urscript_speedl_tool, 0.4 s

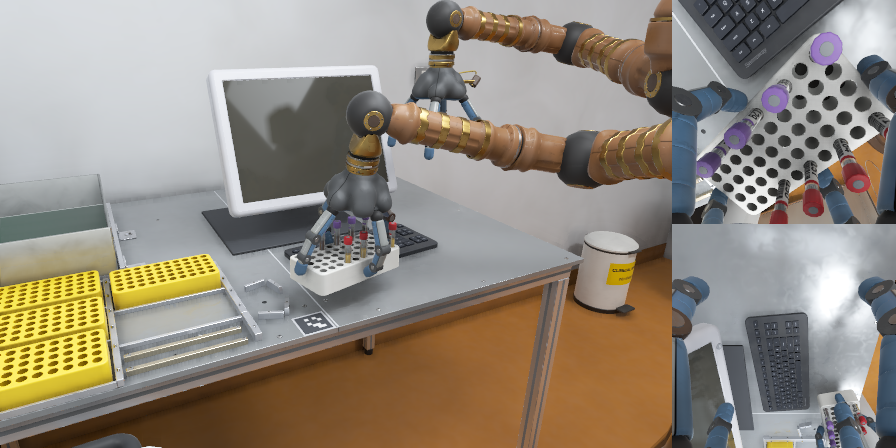R 246 250 1208, 0 100 0, -31 0 -95, 195, tips 0 -110 179, 109 0 179, 0 109 179, -109 0 179. L 26 409 901, -11 99 11, 77 2 63, 195, tips 0 107 178, 63 -2 178, 0 -118 174, -61 -2 178. Camera 504, 0 36 93, 100 0 0

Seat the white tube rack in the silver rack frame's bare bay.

speedl(in_tool([0.001, 0.000, 0.000, 0.00, 0.00, 0.00]), a=5) # right
rq_move(0) # right
set_thumb([0.000, 0.000, 0.000]) # right
set_index([0.000, 0.000, 0.000]) # right
set_middle([0.000, 0.000, 0.000]) # right
set_ring([0.000, 0.000, 0.000]) # right
speedl(in_tool([0.092, -0.207, 0.020, -0.04, 0.01, 0.16]), a=5) # left
rq_move(6) # left
set_thumb([0.000, 0.000, 0.000]) # left
set_index([0.000, 0.000, 0.000]) # left
set_middle([0.000, 0.000, 0.000]) # left
set_ring([0.000, 0.000, 0.000]) # left
